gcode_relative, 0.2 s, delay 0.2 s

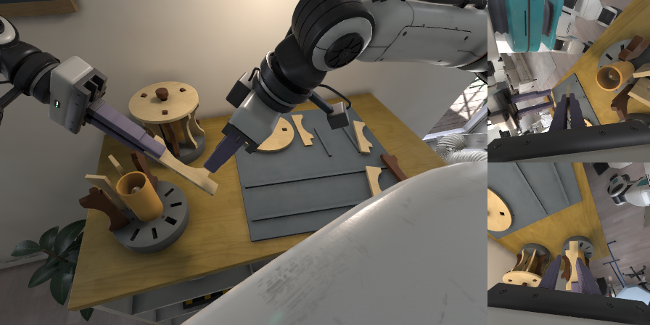R 387 -144 231, 37 37 -86, -59 80 9, 37. L 455 -52 235, -53 -52 -67, 51 44 -74, 7. Base. Head -32 50. Camera 135 -41 534, 54 -34 -77, -53 -85 0

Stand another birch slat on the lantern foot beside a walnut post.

T1 G91 G1 X-15.2 Y-40.1 Z-4.6 A-0.1 B4.7 C-7.1 S36.7
T2 G91 G1 X7.1 Y1.2 Z-0.8 A4.3 B-6.6 C-2.9 S0.0
